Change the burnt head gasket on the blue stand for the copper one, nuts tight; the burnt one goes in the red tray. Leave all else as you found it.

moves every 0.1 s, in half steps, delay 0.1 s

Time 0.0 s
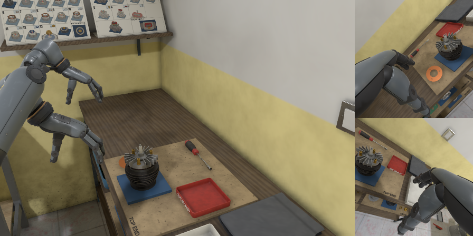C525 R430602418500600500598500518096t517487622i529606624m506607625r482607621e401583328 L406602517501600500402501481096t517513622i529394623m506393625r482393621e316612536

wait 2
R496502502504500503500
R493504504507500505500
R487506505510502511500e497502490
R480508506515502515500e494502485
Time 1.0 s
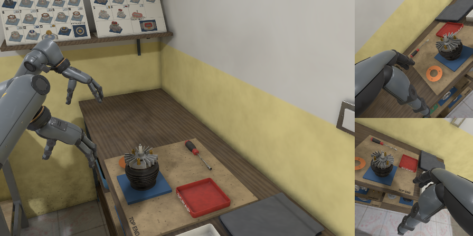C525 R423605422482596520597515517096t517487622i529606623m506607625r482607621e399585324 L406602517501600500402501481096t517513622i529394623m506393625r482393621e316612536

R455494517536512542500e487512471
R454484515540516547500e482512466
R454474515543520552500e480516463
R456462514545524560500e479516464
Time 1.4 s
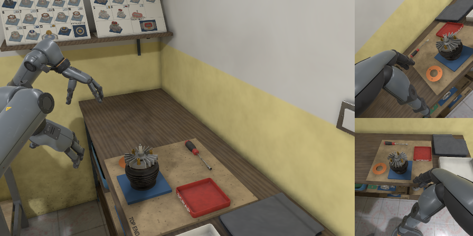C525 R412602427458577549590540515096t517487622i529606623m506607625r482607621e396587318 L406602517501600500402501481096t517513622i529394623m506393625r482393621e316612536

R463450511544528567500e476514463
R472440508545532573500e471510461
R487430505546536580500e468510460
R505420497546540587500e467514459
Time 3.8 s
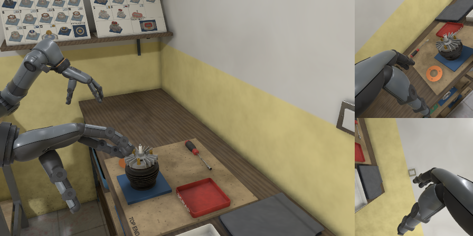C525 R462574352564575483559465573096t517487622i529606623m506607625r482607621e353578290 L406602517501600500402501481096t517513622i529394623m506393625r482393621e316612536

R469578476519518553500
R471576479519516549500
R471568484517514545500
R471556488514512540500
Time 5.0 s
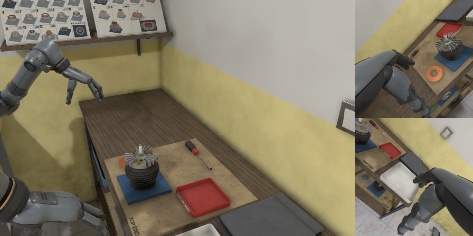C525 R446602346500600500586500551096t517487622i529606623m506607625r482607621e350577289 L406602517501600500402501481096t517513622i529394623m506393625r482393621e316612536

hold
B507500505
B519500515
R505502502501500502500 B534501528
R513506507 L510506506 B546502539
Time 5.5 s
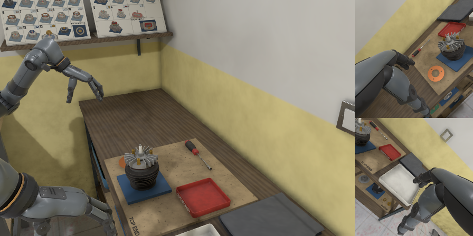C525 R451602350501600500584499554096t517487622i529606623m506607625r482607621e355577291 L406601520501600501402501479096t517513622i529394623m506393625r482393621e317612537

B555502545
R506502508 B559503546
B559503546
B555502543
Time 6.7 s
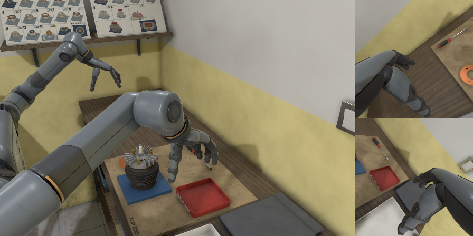C525 R503602402500600500569500573096t517487622i529606623m506607625r482607621e427577322 L418601556501600501410501455096t517513622i529394623m506393625r482393621e327612550

hold
R500500500
hold
hold
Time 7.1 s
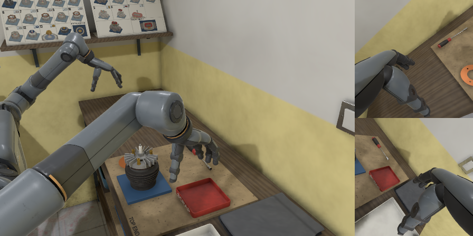C525 R504603403500600500569500573096t517487622i529606623m506607625r482607621e427577322 L418602557500600500410501455096t517513622i529394623m506393625r482393621e327612550

hold
hold
L504502500
L511502499497500499500
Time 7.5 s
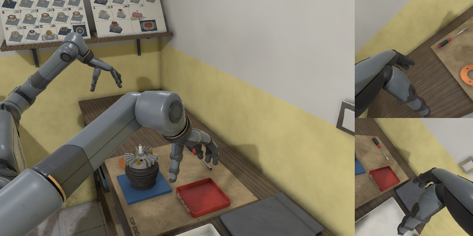C525 R504603403500600500568500573096t517487622i529606623m506607625r482607621e427577322 L418602557500600500411501455096t517513622i529394623m506393625r482393621e327612550

L523502497495502498500e521502505
L536504495494502497500e528504506
L550508492492502497500e538500507
L559508487492504497500e545494508
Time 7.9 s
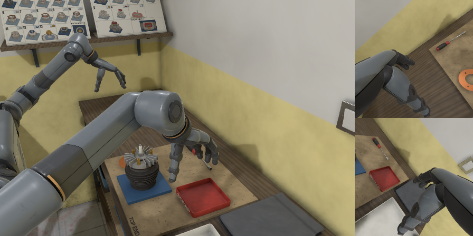C525 R504602403500600500568500573096t517487622i529606623m506607625r482607621e427577322 L424603555502600496410500456096t517513622i529394623m506393625r482393621e330612551

L568508482492504497500
L576506476492504497500
L582506471492506497500e564484505
L586504466e564476502
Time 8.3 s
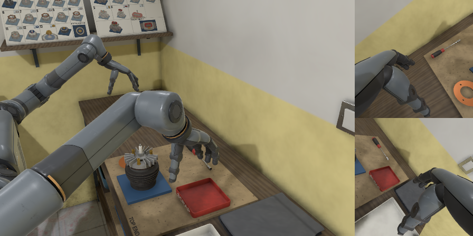C525 R504602403500600500569500573096t517487622i529606623m506607625r482607621e427577322 L440604551502599490409498459096t517513622i529394623m506393625r482393621e341611552

L585502464499504498500e561470500
L582500463500504500500e562464497
Re499500498 L576498464503502501500e560462493
L570494465507500501500e553456490
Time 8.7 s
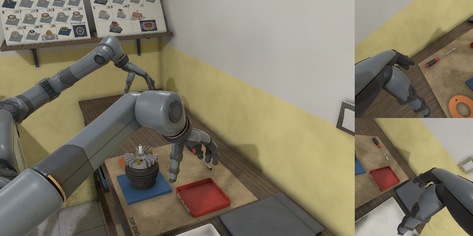C525 R504602403500600500569500573096t517487622i529606623m506607625r482607621e427577322 L458605543501599489407496462096t517513622i529394623m506393625r482393621e356604552

L561494470509500500500e548458488
L552492475509500500500e541460488
L543492482509498500500e534460487
L534490487509498500500e521468489
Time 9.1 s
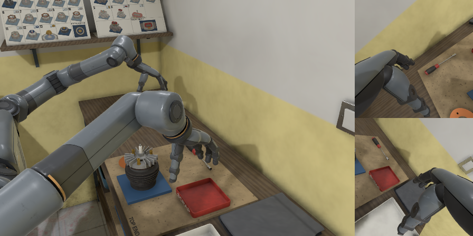C525 R504602403500600500569500573096t517487622i529606623m506607625r482607621e427576322 L470603537499600495408498462096t517513622i529394623m506393625r482393621e367595549

L525492491508498498500e518474491
L515494494e512482493
L506496499502500499500e507490496
hold
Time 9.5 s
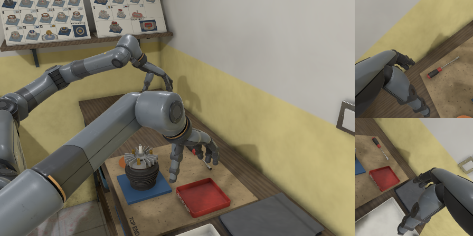C525 R504603403500600500568500573096t517487622i529606623m506607625r482607621e427577322 L475602535500600499408500461096t517513622i529394623m506393625r482393621e371589547

hold
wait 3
L500500500r500505501
Lr502527499
Lr505559478
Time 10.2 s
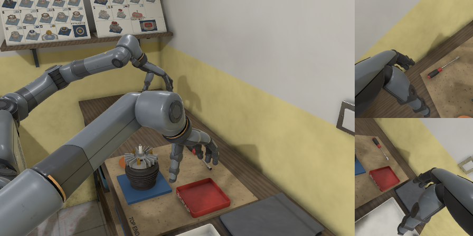C525 R504603403500600500568500573096t517487622i529606623m506607625r482607621e427577322 L475602536500600500408500461096t517513622i529394623m506393625r482394621e371589547

Lr504558453
Lr502534450
Lr500508469
Lr500500490
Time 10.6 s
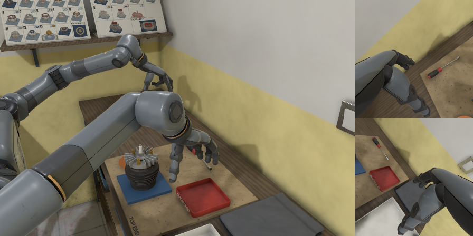C525 R504603403500600500568500573096t517487622i529606623m506607625r482607621e427577322 L475602536500600500408500461096t517513622i529394623m506393625r487460579e371589547

Lr500500496
L509514504496500497500t500496501i500504501m500504500r500500498
L532548517486500494500t500490502i499509501m500510500
L552578529474500489500t500490501i499511501m500512500
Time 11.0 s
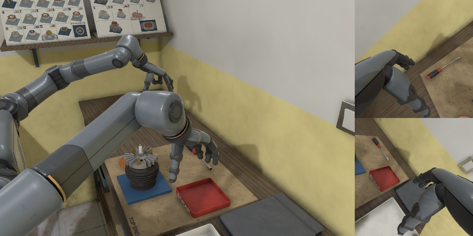C525 R504602403500600500568500573096t517487622i529606623m506607625r482607621e427577322 L476603536501600499408500461096t517512622i529395624m506394625r487460567e371589547

L560592536470500486500t500488501i499512500m500512500
L562594535470500486500t500488500i499511500m500512500
L560592532470500486500t500489500i499511500m500512500
L560590532472498485500i500503500m500504500e529548487
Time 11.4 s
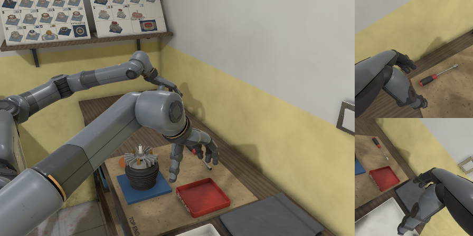C525 R504603403500600500568500573096t517487622i529606623m506607625r482607621e427577322 L489621542508597478408499461071t517497624i527411625m506410625r487460567e374600547

L560590532472498485500t500499500i500501500m500501500e535542481
L555588532473500487500t500498500i500501500m500502500e542544473
L545584526476500488500t500484499i499509500m500509499r500500498
L534578518481498490500t500498500i500502500m500502500r500499500
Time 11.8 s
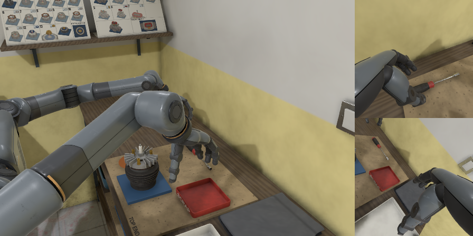C525 R504602403500600500568500573096t517487622i529606623m506607625r482607621e427577322 L501640548517589458408499461060t517491624i527415625m506415625r487460567e382610542

L521568509r500500501
L509558504r500500501
L501554502
L501546502
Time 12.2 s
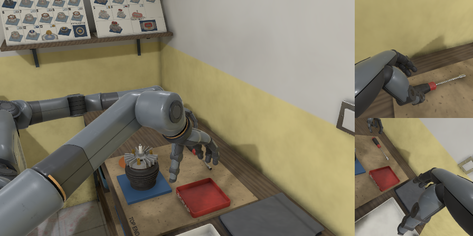C525 R504603403500600500568500573096t517487622i529606623m506607625r482607621e427577322 L507655550521585451408500461054t517488624i527418625m506418625r487460567e388617537

L501526502
hold
L499498498
hold
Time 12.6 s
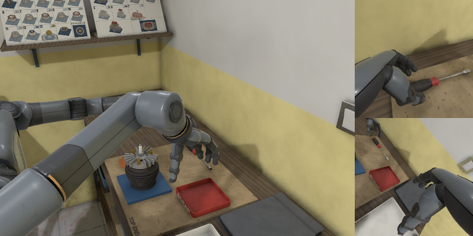C525 R504603403500600500568500573096t517487622i529606623m506607625r482607621e427577322 L507661551521585451408500461055t517489624i527417625m506417625r487460567e389620536

hold
L506516508
L513534516503498501500
L510538511
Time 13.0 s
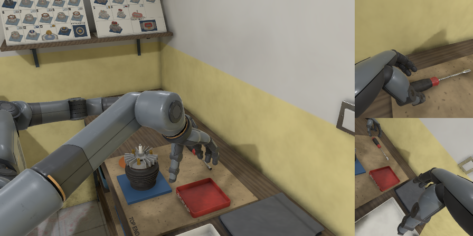C525 R504602403500600500568500573096t517487622i529606623m506607625r482607621e427577322 L507662551521585451408500461055t517489624i527417625m506417625r487460567e390620535

L503534505
L499520503
L498506501
hold
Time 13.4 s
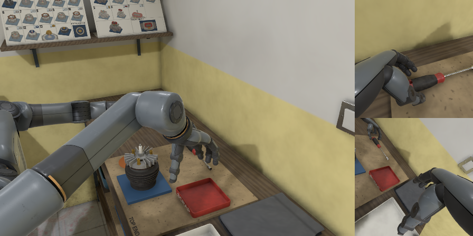C525 R504603403500600500568500573096t517487622i529606623m506607625r482607621e427577322 L509669553521585452408500460055t517489624i527417625m506417625r487460567e394621532

hold
hold
L500504500
L500510500
L500512500
